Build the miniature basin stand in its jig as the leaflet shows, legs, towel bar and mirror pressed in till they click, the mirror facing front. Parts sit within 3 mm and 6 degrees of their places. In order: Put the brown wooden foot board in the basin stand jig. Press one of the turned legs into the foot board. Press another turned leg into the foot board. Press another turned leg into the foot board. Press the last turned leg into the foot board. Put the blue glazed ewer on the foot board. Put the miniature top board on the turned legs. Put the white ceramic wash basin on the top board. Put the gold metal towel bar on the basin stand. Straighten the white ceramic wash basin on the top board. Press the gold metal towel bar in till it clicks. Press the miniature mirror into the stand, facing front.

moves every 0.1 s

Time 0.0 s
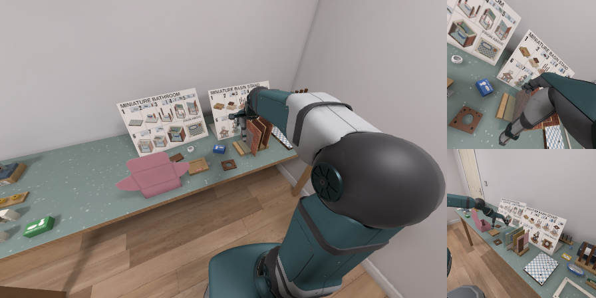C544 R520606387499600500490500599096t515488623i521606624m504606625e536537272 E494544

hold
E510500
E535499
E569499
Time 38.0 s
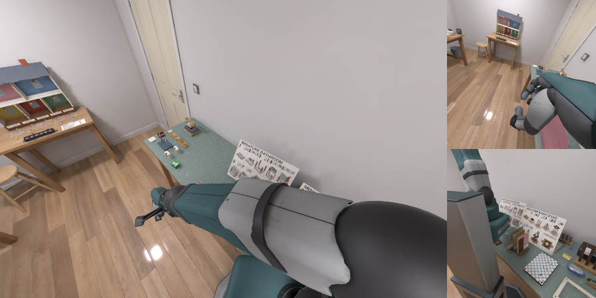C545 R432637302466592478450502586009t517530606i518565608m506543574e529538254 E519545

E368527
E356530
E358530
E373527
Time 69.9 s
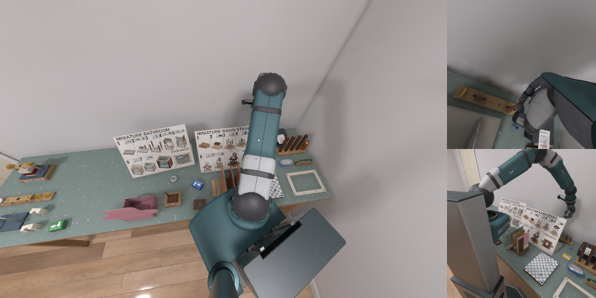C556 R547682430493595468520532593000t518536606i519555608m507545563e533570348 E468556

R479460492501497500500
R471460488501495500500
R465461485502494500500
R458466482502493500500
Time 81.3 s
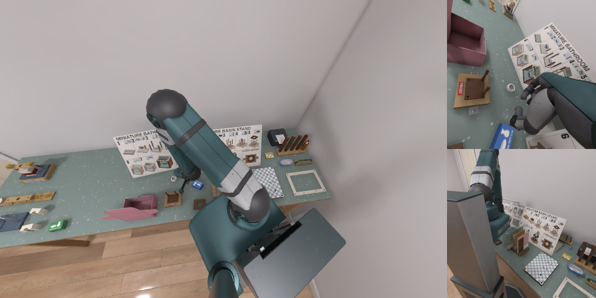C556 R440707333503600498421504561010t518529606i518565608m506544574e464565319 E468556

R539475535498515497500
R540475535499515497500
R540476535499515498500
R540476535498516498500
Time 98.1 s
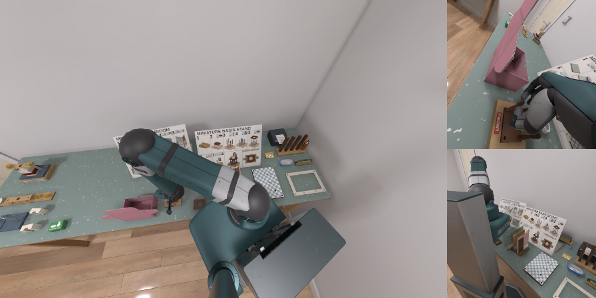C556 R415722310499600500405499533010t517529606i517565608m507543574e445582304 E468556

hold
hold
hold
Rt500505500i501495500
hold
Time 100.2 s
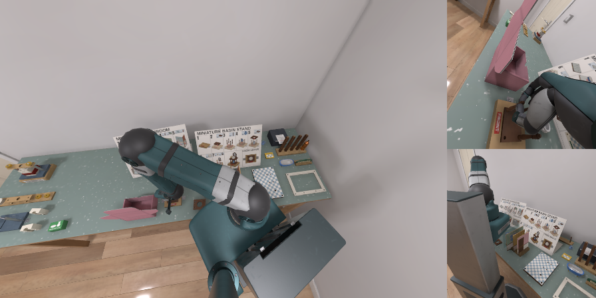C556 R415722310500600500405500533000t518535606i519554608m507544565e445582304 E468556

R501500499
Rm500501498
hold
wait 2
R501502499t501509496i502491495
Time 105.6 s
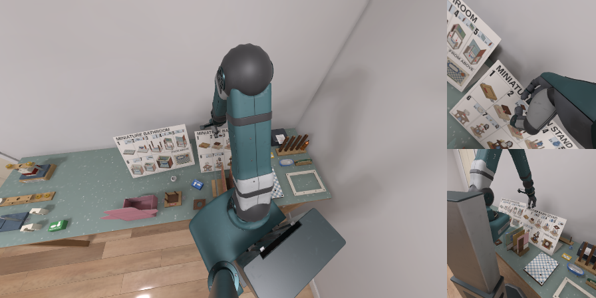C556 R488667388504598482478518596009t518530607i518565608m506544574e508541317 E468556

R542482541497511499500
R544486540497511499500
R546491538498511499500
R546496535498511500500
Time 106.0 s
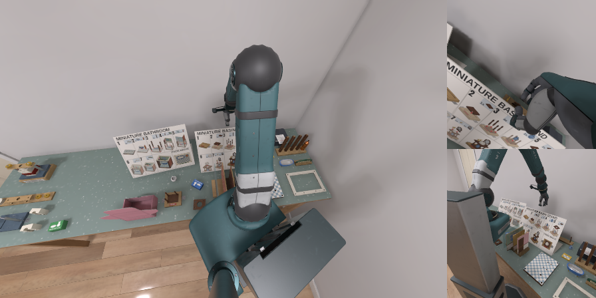C556 R506662403501597477494523597009t518530607i518565608m506544574e514544322 E468556

R544500530498510500500
R542504527498508500500
R540508524498507499500
R540510522499507500500
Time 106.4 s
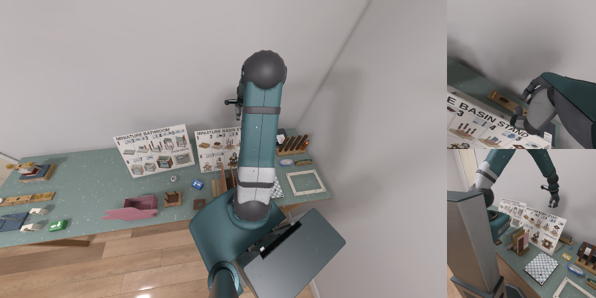C556 R523664414498597474506526596009t518530607i518565608m506544574e521549330 E468556

R540513520499508500500
R540515518498507500500
R539518517498507500500
R538519516499507500500
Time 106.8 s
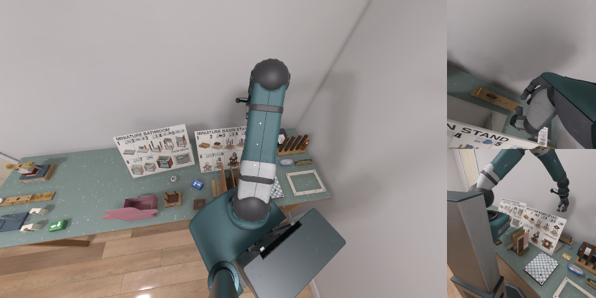C556 R539671422495596471516529594009t518530607i518565608m506544574e528557339 E468556

R538520516499506500500
R538519515499506500500
R538520515499506500500
R538521515499506500500
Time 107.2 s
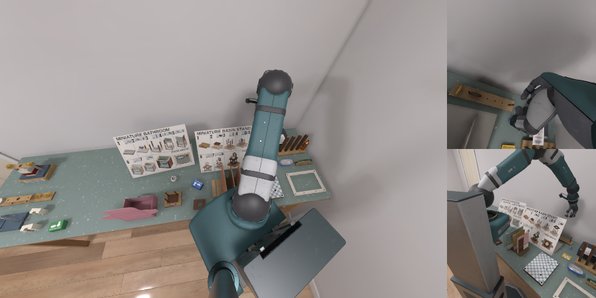C556 R554679428492595469525532592009t518530607i518565608m506544574e535568346 E468556

R535523514499505500500
R531527513499504500500
R522534509499503500500
R513540505500502500500
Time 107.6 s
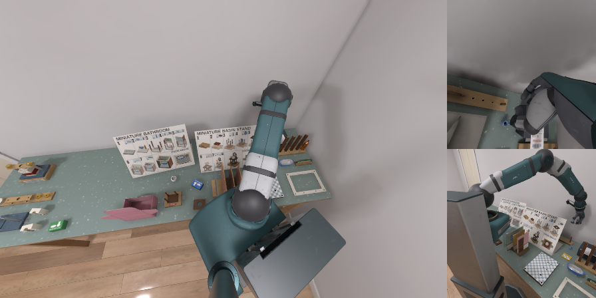C556 R565690433490594468529534589009t518530607i518565608m506544574e542582352 E468556

R506543502
R502542500
R500536499
R500526499
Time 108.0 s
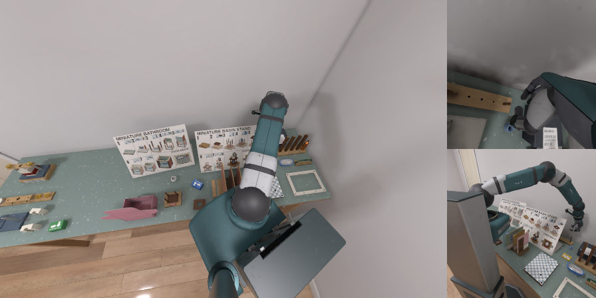C556 R566707433489594468530534589009t518530607i518565608m506544574e544594356 E468556

R500514500
hold
hold
hold
hold
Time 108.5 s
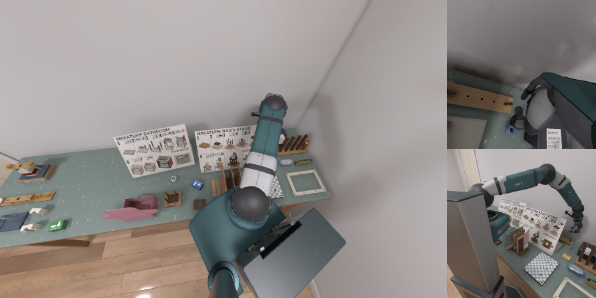C556 R566710433490594468530533589009t518530607i518565608m506544574e545597357 E468556

R500511500
R500523500
R499529500
R499527500
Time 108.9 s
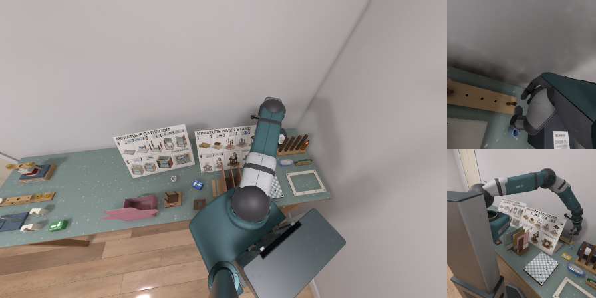C556 R566718433489594468530533589009t518530607i518565608m506544574e545603358 E468556

R500521499
R500514500
R500508500
hold
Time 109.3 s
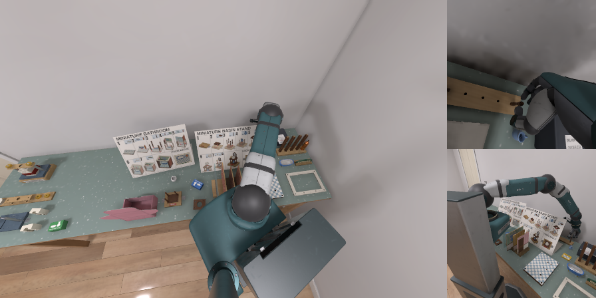C556 R566725433489594468530533589009t518530607i518565608m506544574e545609359 E468556

hold
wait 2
Rt500505500i500495500
hold
Ri500495500
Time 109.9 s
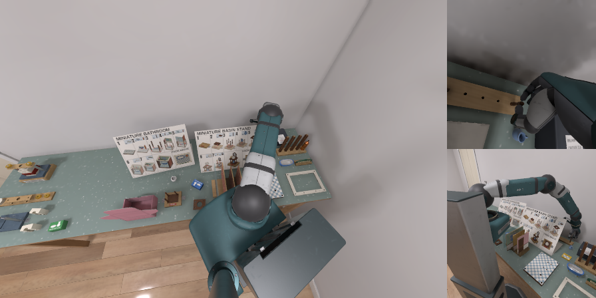C556 R566725433490594468530533589004t518533607i518561608m506544574e545609359 E468556

Ri501495500
Rt500501500i501495500
Rt500501500i500497500
Rt500499499i500499499m500500499
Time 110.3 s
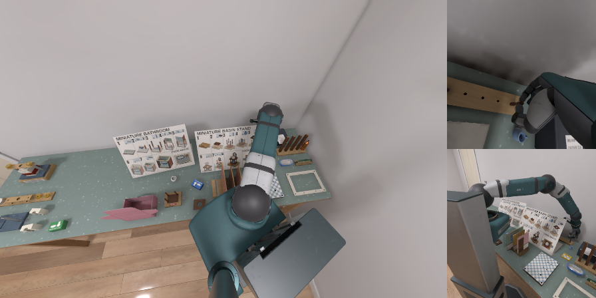C556 R566725433490594469530533589001t518534607i519557608m506544574e545608359 E468556

Rt500500498m500500497
Rt500502499i500497499
Rm500500497
hold
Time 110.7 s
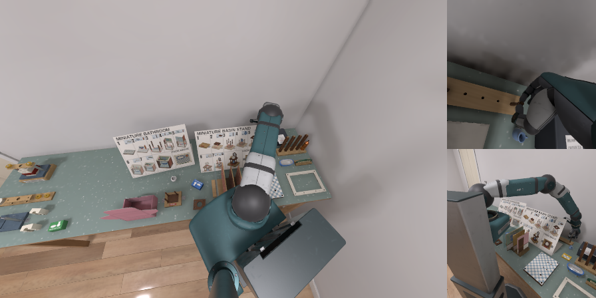C556 R566725433490594469530533589002t518534607i518557608m506544571e545608359 E468556

hold
R499497500m500500499
R499495500
R500494500
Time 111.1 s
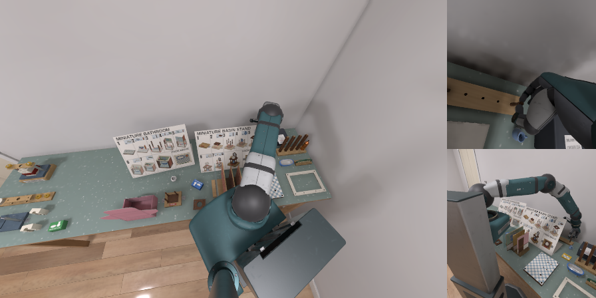C556 R566724433490594469530533590002t518534607i518557608m506544570e545608359 E468556

R500494500
R500496500t500503499
hold
hold
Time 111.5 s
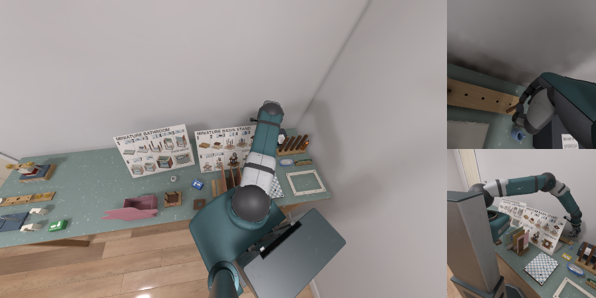C556 R566722433490594469530533590000t518535606i519556608m506544569e545606359 E468556

Rt501504498i501496498
Rt501506497i501494497m500500498
Rt501507497i501493496m500500497
Rm500500497
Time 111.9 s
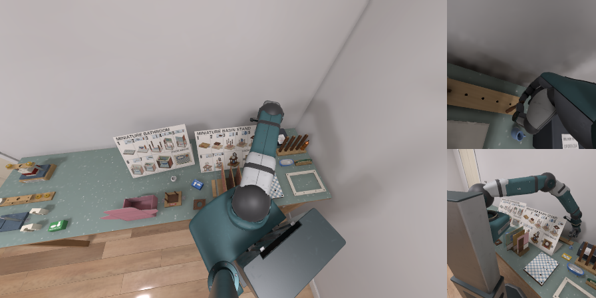C556 R566722433490594468530533589000t518536606i519555608m506544568e545606359 E468556

Rm500500497
Rm500500497
hold
hold
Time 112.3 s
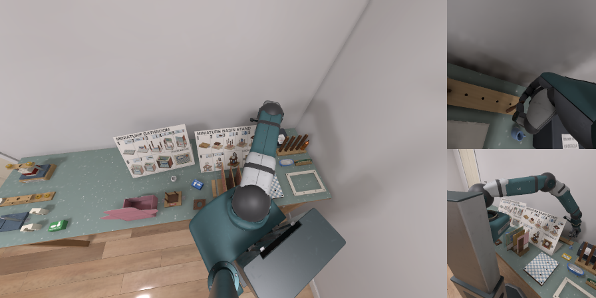C556 R566722433490594468530533589000t518536606i519555608m506544564e545606359 E468556

Rm500501499
hold
hold
R500487500
R500473500
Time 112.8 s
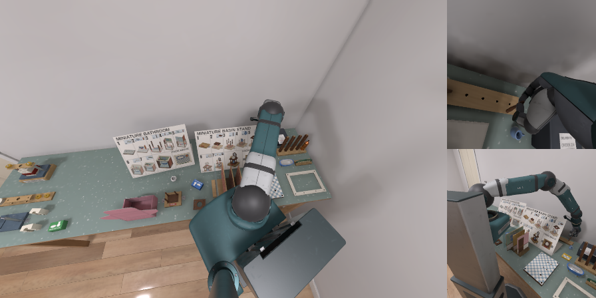C556 R566719433490594469530533590000t518536606i519555608m506545563e545605358 E468556

R500462500
R500459499
R500457500
R500456500
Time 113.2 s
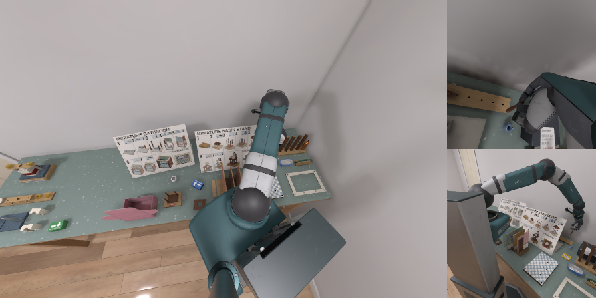C556 R566702433490594469530533590000t518536606i519555608m506545563e544592356 E468556

R497456499
R495457498
R491458497500499500500
R487459496500498500500
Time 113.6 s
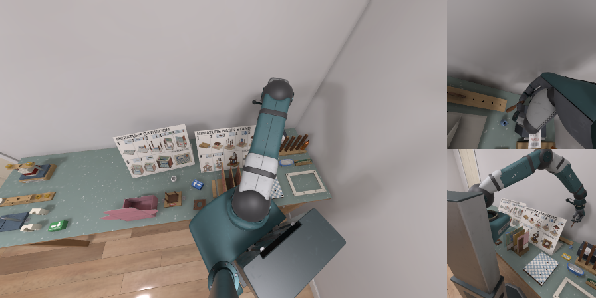C556 R563683432490595469529532590000t518536606i519555608m506545563e542578351 E468556

R482461494500497500500
R476463492501496500500
R467465489501495500500
R460467486501494500500
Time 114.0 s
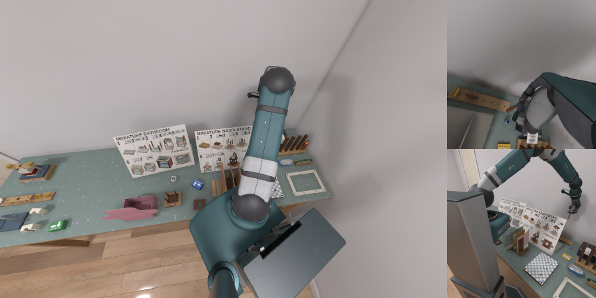C556 R552668428492595471523530592000t518536606i519555608m506545563e535565344 E468556

R454473484502492500500
R450479483502491500500
R448485482502491500500
R447488482502491500500
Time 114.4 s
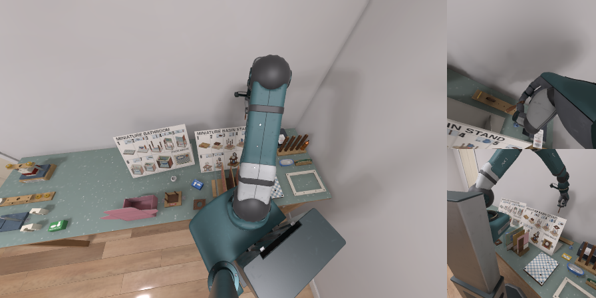C556 R534660422496596473513527595000t518536606i519555608m506545563e526554335 E468556

R447489482503490500500
R446489481503490500500
R446489481502490500500
R445489482502489500500
